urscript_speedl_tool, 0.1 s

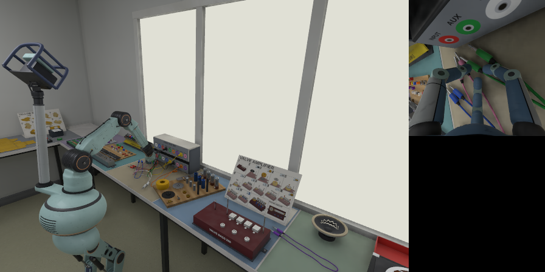R -439 836 1806, 0 75 66, 0 66 -75, 24, tips 0 -20 147, 16 12 147, -17 12 147. Base. Camera 857, 1 31 95, 100 -2 0

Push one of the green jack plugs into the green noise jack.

speedl(in_tool([0.002, 0.013, 0.015, 0.00, 0.00, 0.00]), a=5)
rq_move(196)
set_thumb([0.000, 0.000, 0.000])
set_index([0.000, 0.000, 0.000])
set_middle([0.000, 0.000, 0.000])
set_base([0.000, 0.000, 0.00])
